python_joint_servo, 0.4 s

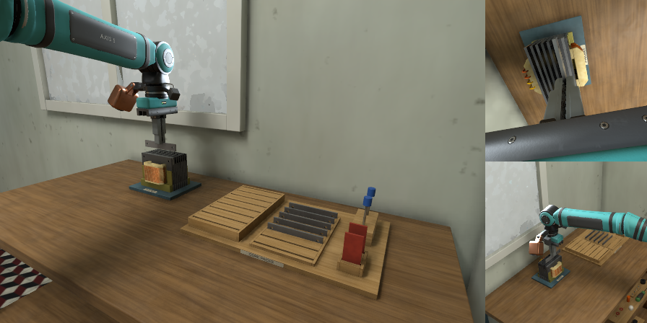R joints 14 14 83 0 83 -81, 780 -181 158, 0 0 -100, -92 40 0, 3. Camera -11 -509 324, 96 10 -27, 11 -99 1
arm.servo_j([0.245, 0.246, 1.443, -0.004, 1.452, -1.405])
arm.gripper.move(0.003)

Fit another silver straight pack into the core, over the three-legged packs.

arm.servo_j([0.240, 0.250, 1.455, 0.001, 1.434, -1.401])
arm.gripper.move(0.000)
